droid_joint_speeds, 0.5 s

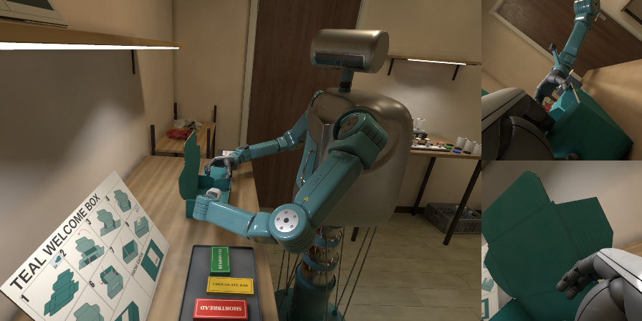R joints 16 42 -32 88 136 -31 -25, 468 -145 99, -2 96 -27, 99 6 14, 68, tips -2 3 121, 21 86 125, 4 86 125. L joints 42 36 -57 82 118 -48 -91, 454 69 52, 14 -49 -86, 5 87 -49, 4, tips 16 -35 122, 16 -63 124, 7 -45 66. Torso joints 376. Base. Camera 325 945 611, 4 -93 -38, -99 -7 7

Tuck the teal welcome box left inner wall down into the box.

[0.53, 0.40, -0.47, 0.20, -0.53, -0.04, 0.50, 0.33, 0.031, 0.008, 0.007, 0.000, 0.000, 0.000, 0.000, 0.000, 0.000, 0.31, 0.06, -0.37, 0.27, -0.62, 0.17, 0.81, 1.00, 0.000, -0.016, -0.005, 0.002, 0.017, -0.004, 0.000, -0.001, -0.002, 0.000, 0.000, 0.000, 0.000]
